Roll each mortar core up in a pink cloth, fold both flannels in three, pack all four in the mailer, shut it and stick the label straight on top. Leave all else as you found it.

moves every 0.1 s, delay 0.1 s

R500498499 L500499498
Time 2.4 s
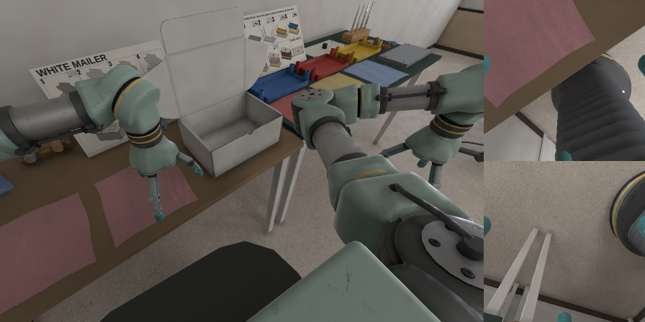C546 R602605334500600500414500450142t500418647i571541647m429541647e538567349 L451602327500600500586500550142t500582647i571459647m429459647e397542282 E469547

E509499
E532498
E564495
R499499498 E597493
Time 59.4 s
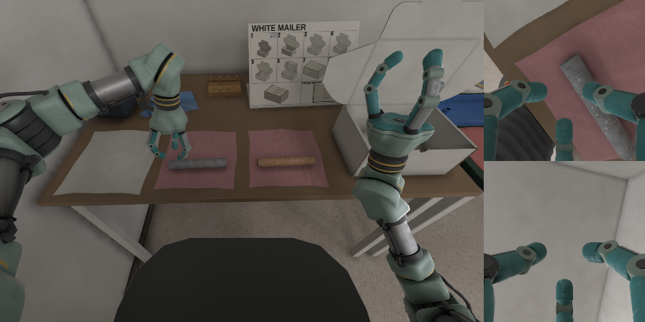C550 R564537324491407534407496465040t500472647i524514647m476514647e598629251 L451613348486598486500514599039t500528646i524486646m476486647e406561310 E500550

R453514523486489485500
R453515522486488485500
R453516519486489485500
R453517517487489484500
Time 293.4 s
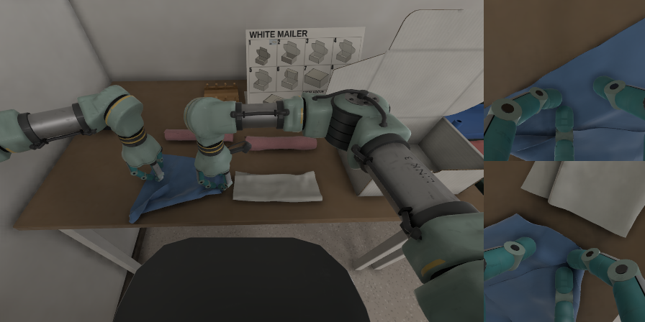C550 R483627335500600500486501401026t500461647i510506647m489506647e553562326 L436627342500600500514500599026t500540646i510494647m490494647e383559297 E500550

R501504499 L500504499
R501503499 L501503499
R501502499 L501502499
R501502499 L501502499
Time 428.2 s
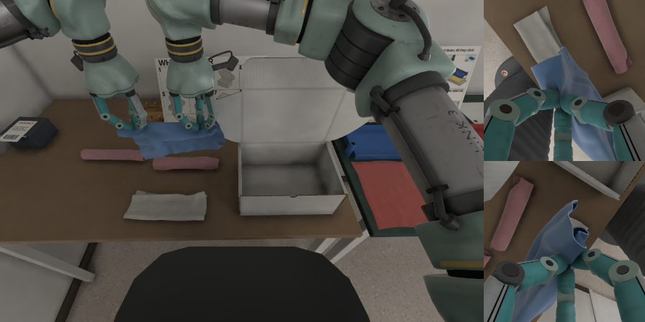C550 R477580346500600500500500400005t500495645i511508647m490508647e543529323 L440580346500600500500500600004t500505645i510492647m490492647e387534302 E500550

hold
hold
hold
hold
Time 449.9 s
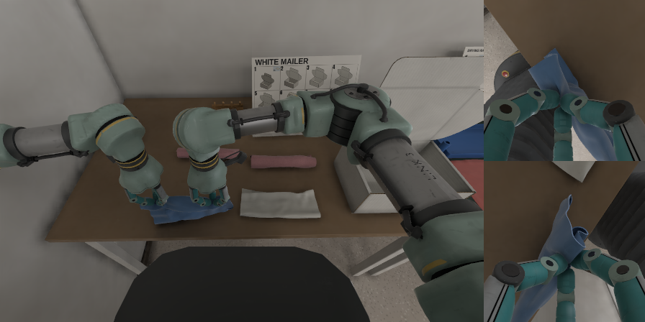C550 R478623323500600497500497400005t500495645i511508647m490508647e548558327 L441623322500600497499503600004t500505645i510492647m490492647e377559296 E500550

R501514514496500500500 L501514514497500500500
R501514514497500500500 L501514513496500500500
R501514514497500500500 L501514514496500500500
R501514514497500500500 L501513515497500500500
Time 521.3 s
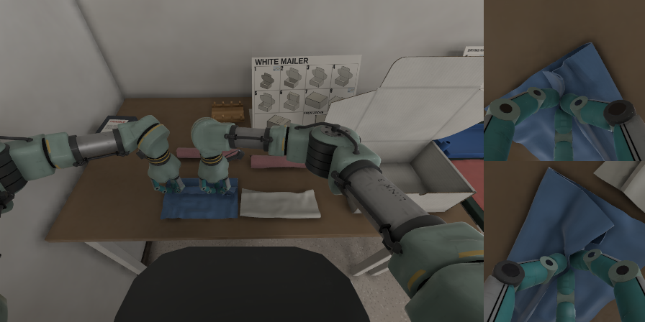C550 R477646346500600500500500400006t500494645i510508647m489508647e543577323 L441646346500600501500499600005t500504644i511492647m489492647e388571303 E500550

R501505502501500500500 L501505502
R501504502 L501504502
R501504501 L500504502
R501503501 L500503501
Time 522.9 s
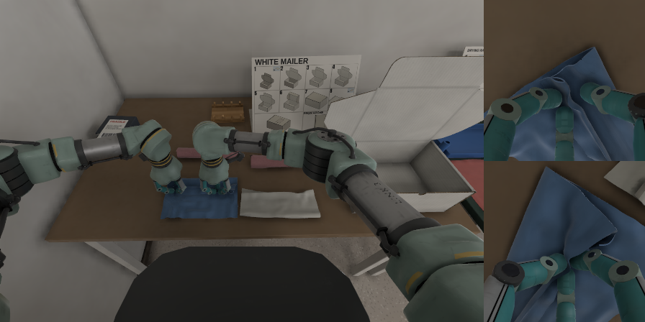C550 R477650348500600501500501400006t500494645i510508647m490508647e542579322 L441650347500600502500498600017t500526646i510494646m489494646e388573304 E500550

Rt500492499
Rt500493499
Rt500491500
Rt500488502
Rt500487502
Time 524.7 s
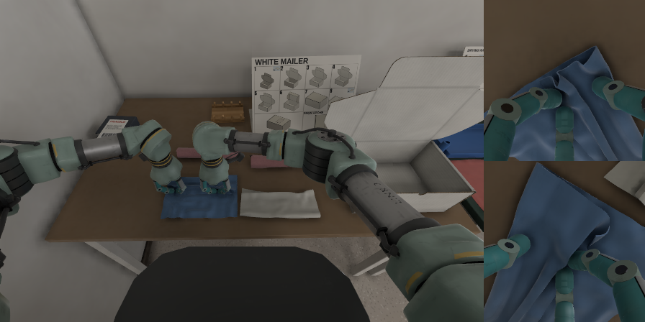C550 R477650348500600501500501400029t500455647i509506647m490506646e542579322 L441650347500600502500498600026t500540647i510494646m489494646e388573303 E500550

hold
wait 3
R501499499 L501498499
R501497499 L501496499
R501494499 L501493498
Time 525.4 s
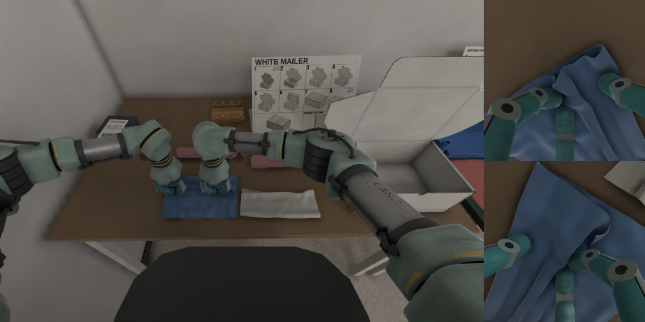C550 R477650348500600501500501400029t500455647i509506647m490506646e542579322 L441650347500600502500498600030t500545647i510494646m489494646e388573303 E500550

R501491498 L501490498
R501488496 L501488496
R502486494 L501486494
R504485490e505489504 L502485490
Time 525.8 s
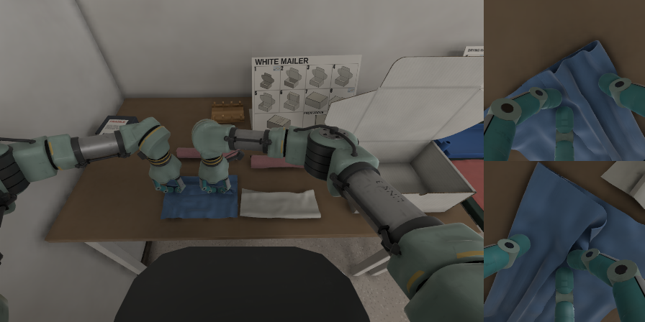C550 R477647347500600502500502400030t500455647i510506647m490506646e543578322 L441647346500600502500498600030t500545647i510494647m489494646e388571303 E500550

R505485486 L504485486
R506488481 L505489482
R506493478 L505493478
R507498476 L505498476
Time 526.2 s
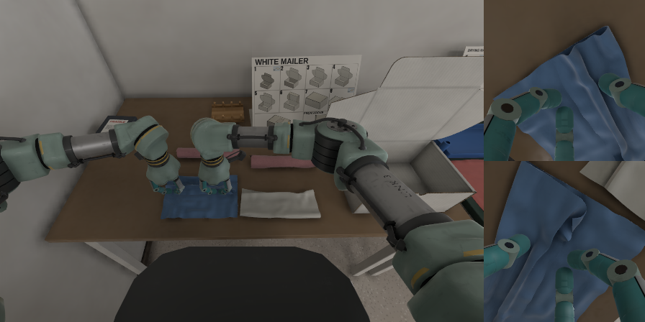C550 R478643342500600502500502400030t500455647i510506647m490506646e546574324 L442643342500600502500498600030t500545647i510494647m489494646e386569302 E500550

R507501477501500500500 L505501477
R506502480 L505503481501500500500
R505502485 L504502485
R503501491 L502501491
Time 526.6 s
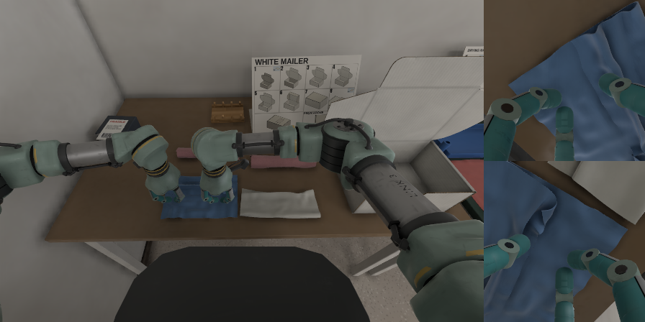C550 R480644335500600503500503400030t500455647i510506647m490506646e549574324 L444644335500600503500497600030t500545647i510494647m489494646e384570300 E500550

L501500495
hold
R501499499
hold
Lt500512500
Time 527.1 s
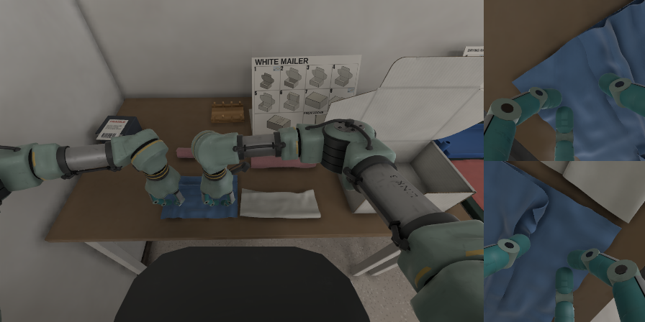C550 R481644333500600503500503400030t500455647i510506647m490506646e550574324 L444644333500600503500497600030t500545647i510494647m489494646e383571299 E500550

Lt500515500
Lt500513500
Lt500509500
Lt500507500
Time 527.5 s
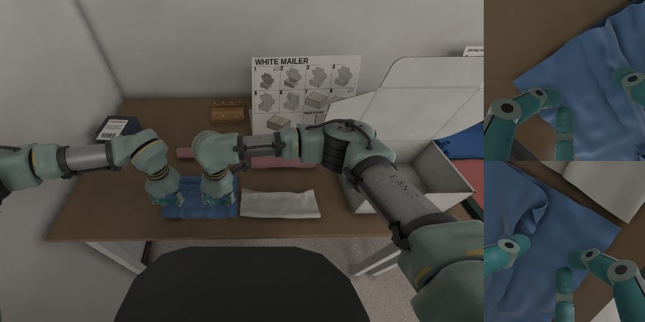C550 R481644333500600503500503400030t500455647i510506647m490506646e550574324 L444644333500600503500497600040t500560647i510494647m489494646e383571299 E500550

Lt500506500
Lt500506500
Lt500505500
Lt500505500
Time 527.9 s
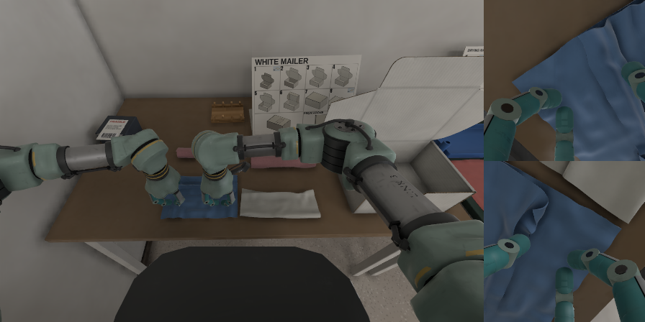C550 R481644333500600503500503400030t500455647i510506647m490506646e550574324 L444644333500600503500497600045t500568647i510494647m489494646e383571299 E500550

Lt500505500
Lt500505500
Lt500505500
Lt500505499
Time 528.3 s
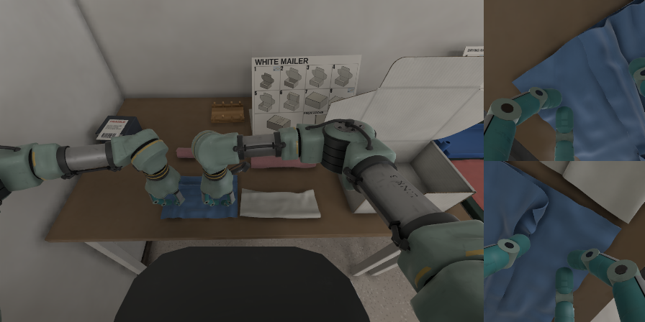C550 R481644333500600503500503400030t500455647i510506647m490506646e550574324 L444644333500600503500497600050t500574647i510494647m489494646e383571299 E500550

hold
Rt500488500 Lt500502500
Rt500485500
Rt500486500
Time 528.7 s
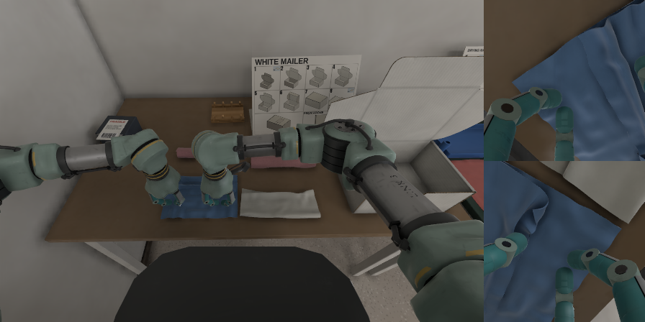C550 R481644333500600503500503400034t500448647i510506647m490506646e550574324 L444644333500600503500497600052t500579646i510494647m489494646e383571299 E500550

Rt500491500
Rt500493501
Rt500494501
Rt500494500
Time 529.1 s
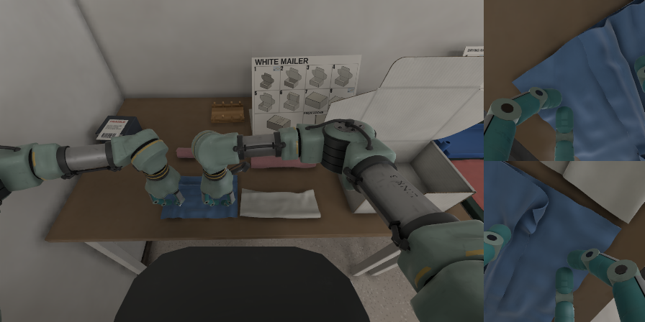C550 R481644333500600503500503400043t500435647i510506647m490506646e550574324 L444644333500600503500497600052t500579647i510494647m489494646e383571299 E500550

Rt500493500
Rt500493499
Rt500493499
Rt500494499
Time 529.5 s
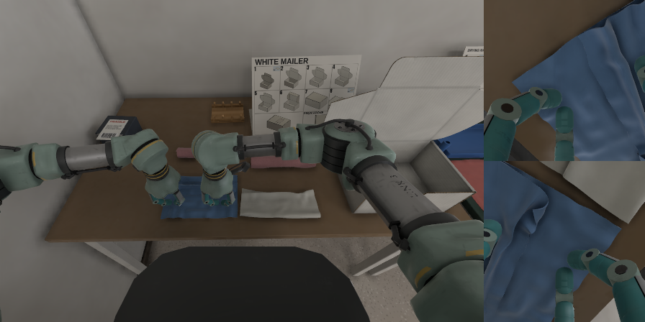C550 R481644333500600503500503400048t500427647i510506647m490506646e550574324 L444644333500600503500497600052t500579647i510494647m489494646e383571299 E500550

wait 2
Rt500499500
R501499499
R502501499 L502501499
R502503500 L503503500
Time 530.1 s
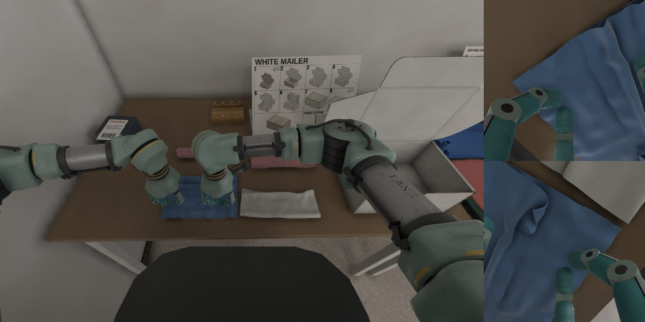C550 R481644333500600503500503400052t500421646i510506647m490506646e550574324 L444644333500600503500497600052t500579647i510494647m489494646e383571299 E500550

R504507500 L504507500
R504509501 L504509501
R504510500 L503509501
R503508500 L502508501
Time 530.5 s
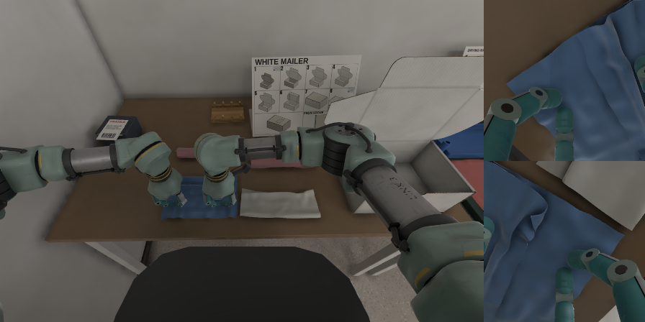C550 R482647334500600503500503400052t500421646i510506647m490506646e551576324 L445647334500600503500497600052t500579647i510494647m489494646e384572300 E500550

R502506499 L502506499
R501504499 L502505499
R501504499 L501503499
R501503499 L501503499
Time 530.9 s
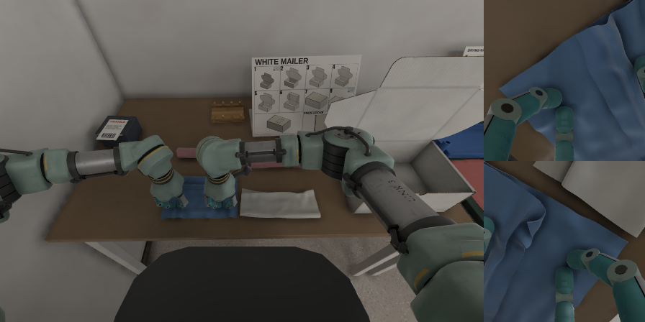C550 R482650334500600503500503400052t500421646i510506647m490506646e551578323 L445650334500600503500497600052t500579647i510494647m489494646e385574300 E500550

R501503499 L501502499
L501502499
hold
hold
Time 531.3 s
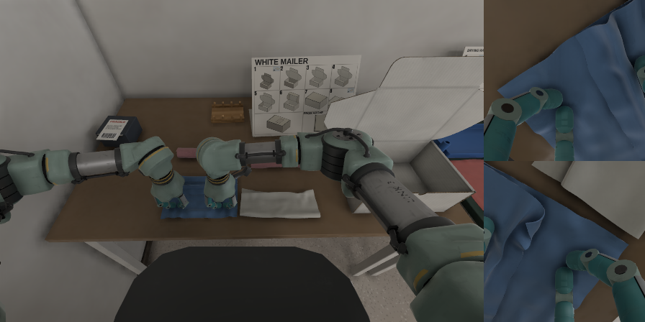C550 R482650334500600503500503400051t500421646i509505646m490506646e551579323 L445651334500600503500497600052t500579647i510495646m490494646e385575300 E500550

Lt500490502
hold
Lt500490501
Lt500492500
Lt500492500
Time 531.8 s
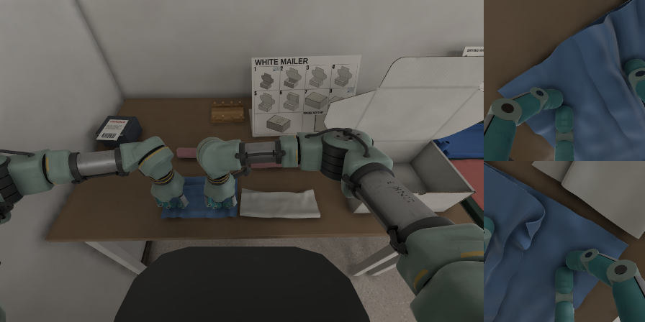C550 R483653333500600503499503400051t500421646i509505646m490505646e552581320 L447653333500600503501497600045t500569648i510495646m490494646e386577300 E500550

Lt500492499
Lt500492499
R501502499 Lt500493499
Lt500496499
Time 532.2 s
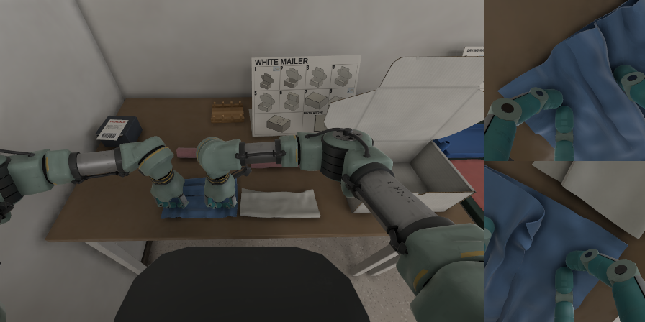C550 R483653333500600503499503400051t500421646i509505646m490506646e552581320 L447653333500600503501497600038t500558648i509495646m490494646e386577300 E500550

hold
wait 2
Rt500514503
Rt500523505
Rt500523504
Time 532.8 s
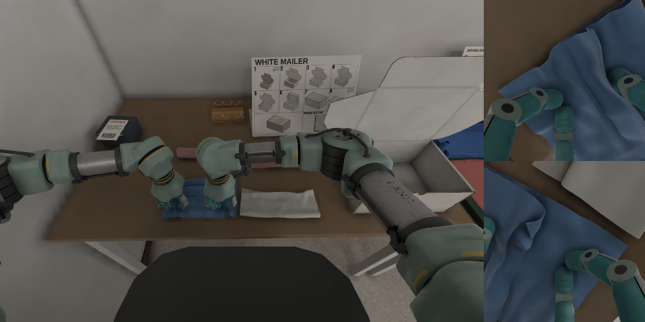C550 R483653333500600503499503400048t500425647i509505646m490505646e552582320 L447653333500600503501497600035t500554647i509495646m490494646e386577300 E500550

Rt500523502
Rt500519500
Rt500516499
Rt500513498
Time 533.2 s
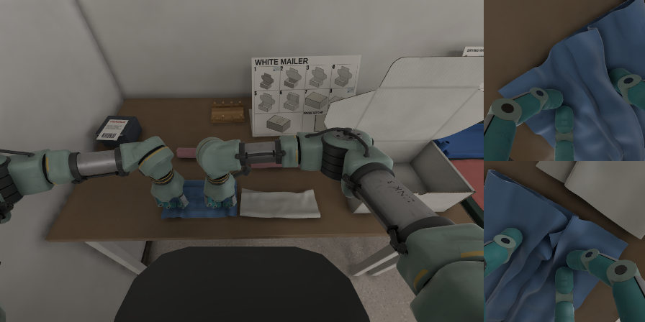C550 R482650335500600504500504400033t500449651i510506647m490506646e551579323 L445651334500600503500497600035t500554647i509495646m490494646e385575300 E500550

Rt500512497
Rt500511497
hold
hold
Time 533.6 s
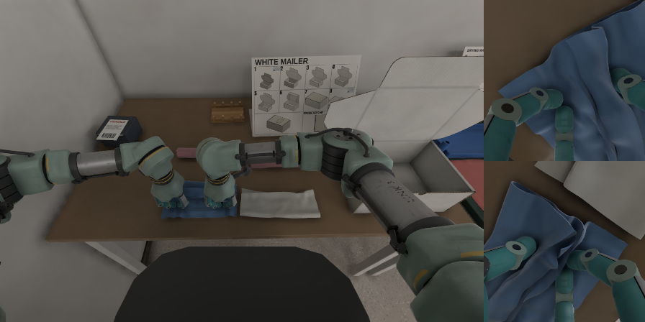C550 R482650335500600504500504400024t500462648i509505646m490505646e551579323 L445651334500600503500497600035t500554647i509495646m490494646e385575300 E500550

hold
hold
Lt500483500
Lt500492504
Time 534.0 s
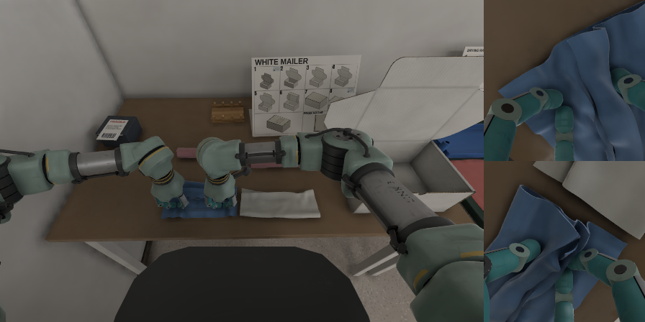C550 R485655334500600503500503400021t500466647i509505646m490505646e554584322 L449655333500600503500497600035t500554647i509495646m490494646e389580300 E500550

Lt500490503
Lt500489502
Lt500486500
Lt500485499
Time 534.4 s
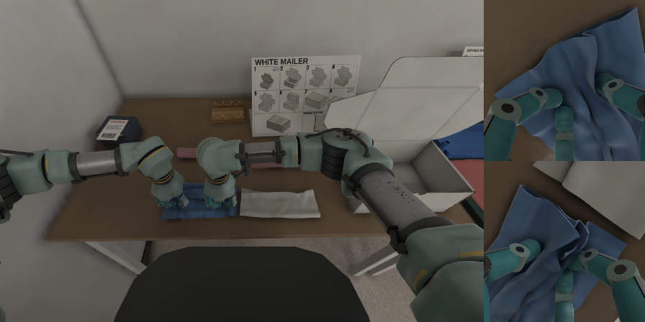C550 R483653333500600503499503400021t500466647i509505646m490505646e552581320 L447653333500600504501496600026t500540650i510494647m490494646e386577300 E500550

Lt500485498
Lt500485498
Lt500486498
Lt500486497
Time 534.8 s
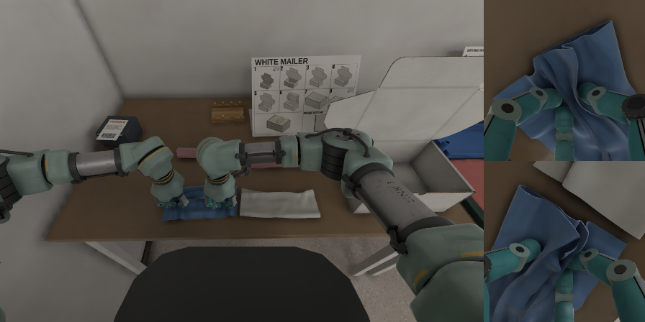C550 R485655334500600503500503400021t500466647i509505646m490505646e554584322 L449655334500600504500496600014t500521648i510494646m490494646e389579299 E500550

Lt500486496
Lt500486496
hold
Rt500502500
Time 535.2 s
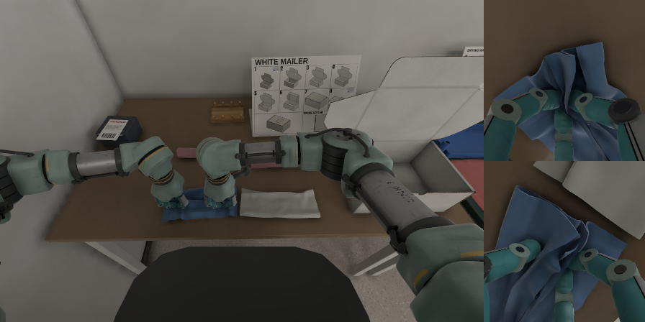C550 R485655333500600503500503400021t500466647i509505646m490505646e554584322 L449655334500600504500496600006t500510646i509493646m490493646e389580299 E500550

Rt500506503
Rt500508503
R501502498t500510501
Rt500514498
Rt500515497
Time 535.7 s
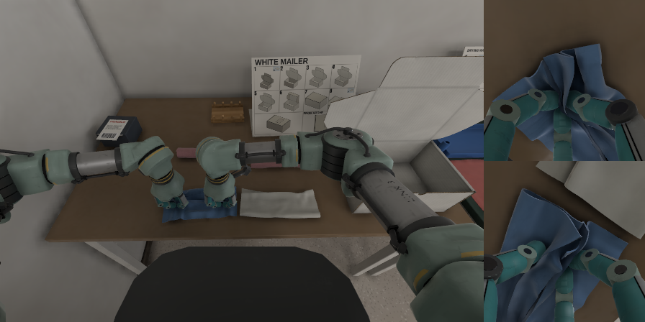C550 R485655334500600504500504400018t500472649i510506647m490506646e554584322 L449655334500600504500496600006t500509646i509492646m490492646e389580299 E500550

Rt500514497
Rt500513497
Rt500513496
hold
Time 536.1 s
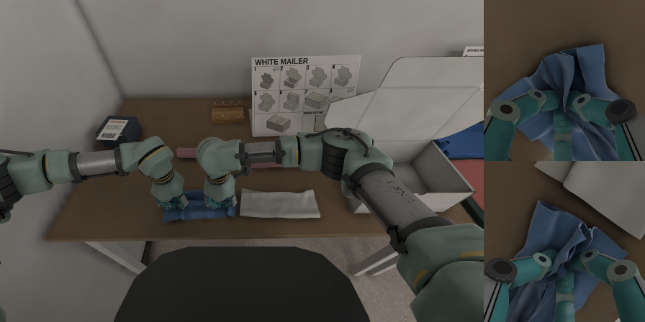C550 R485655334500600503500503400007t500488646i509506646m490506646e554584322 L449655334500600504500496600006t500509646i509492646m490492646e389580299 E500550

hold
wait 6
R501500498 L500499498
R501497498 L500496498
R502493499 L500492499
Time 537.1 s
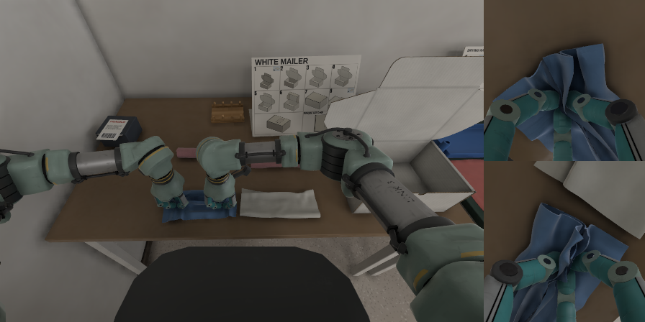C550 R485655333500600503500503400006t500491646i509508647m490508646e554584322 L449655333500600503500497600006t500508646i509492646m490492646e389579299 E500550

R502488500 L500488500499500500500
R502485501499500500500 L500485501
R501484502 L501484502
R501482504 L501482504
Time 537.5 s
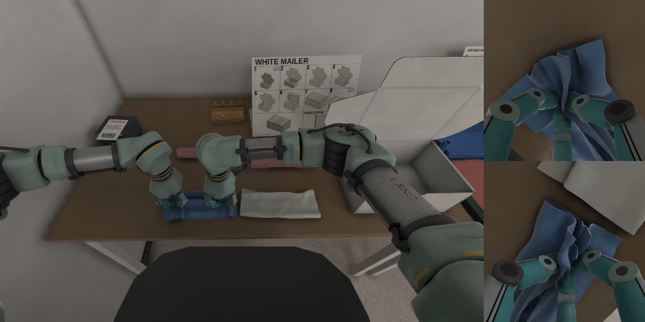C550 R482647335500600502500502400006t500492646i509509647m490508647e551577323 L445647334500600502500498600006t500507646i510492647m490491647e385573300 E500550

R501480506 L501480506499500500500
R501478508499500500500 L500478508
R502477510 L501477510
R501477511 L501477511499500501500
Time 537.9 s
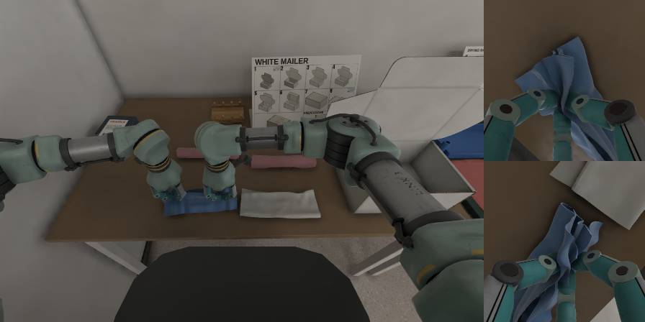C550 R482640337500600501500501400006t500492646i509509647m490508647e551572325 L445640337500600501500499600006t500507646i510492647m490491647e385569301 E500550

R501477513 L501477512
R501479514499500500500 L501478514
R501480515 L501480516
R501482517 L501482517
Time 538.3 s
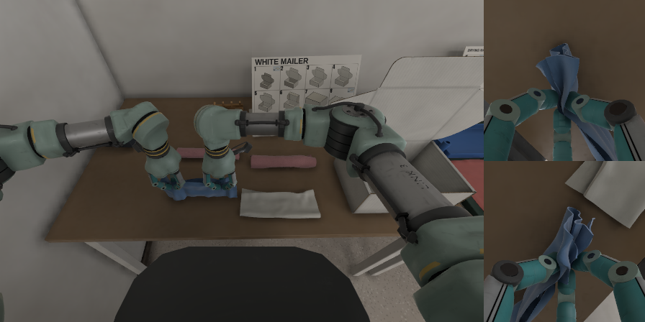C550 R482633342500600500500500400006t500492646i509509647m490509647e551566326 L445633342500600501500499600006t500507646i510492647m490491647e386564304 E500550

R501483519 L501483519
R501485520 L501485520
R501488520 L501487521500500500500
R502490518 L501491518
